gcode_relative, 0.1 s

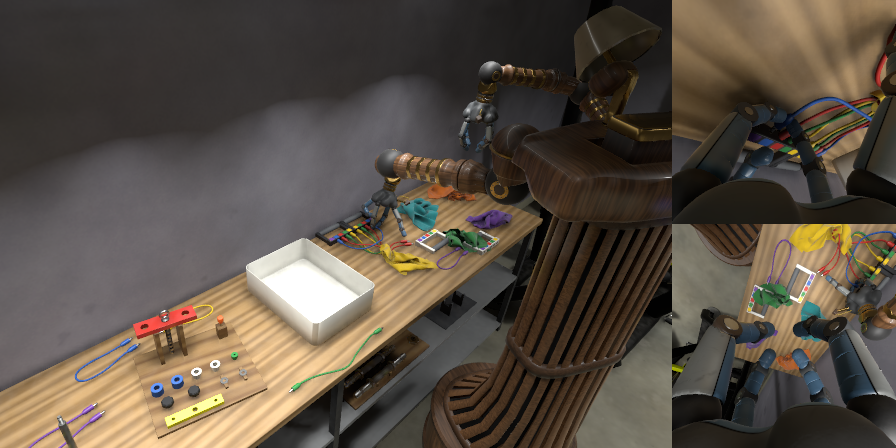R 547 64 486, 1 0 -100, 99 14 1, 44, tips 0 -32 178, 31 0 179, 0 31 178, -32 0 179. L 747 352 19, -19 31 -93, -82 -57 -3, 163, tips 0 148 155, 10 2 175, 0 -34 132, -18 0 181. Base. Camera -900 1091 1170, 80 -26 -54, -28 -96 5

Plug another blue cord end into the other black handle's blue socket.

T1 G91 G1 X0.0 Y0.0 Z0.0 A0.0 B0.0 C0.0 S43.6
T2 G91 G1 X1.5 Y-0.3 Z-0.3 A0.0 B0.0 C0.0 S162.6
